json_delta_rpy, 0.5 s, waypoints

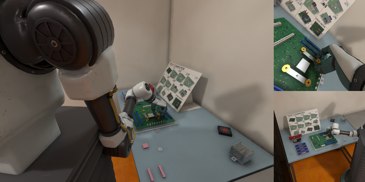R 468 -319 56, 1 -2 -100, 50 -87 2, 21, tips 14 29 125, 23 65 126, 6 66 125, -10 41 62, -22 40 56. Base. Camera -192 -312 510, 90 16 -41, 15 -99 -6

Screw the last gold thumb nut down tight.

{"arm": {"position": {"x": 0.4, "y": -2.1, "z": 1.3}, "rotation": {"roll": -0.4, "pitch": -0.6, "yaw": 61.1}, "thumb": {"thumb_x": -0.1, "thumb_y": 0.1, "thumb_z": 0.0}, "index": {"index_x": -0.2, "index_y": -0.3, "index_z": 0.0}, "middle": {"middle_x": 0.0, "middle_y": -1.3, "middle_z": 0.2}, "ring": {"ring_x": 0.0, "ring_y": 0.0, "ring_z": 3.5}, "little": {"little_x": 0.8, "little_y": 0.0, "little_z": 2.7}}}
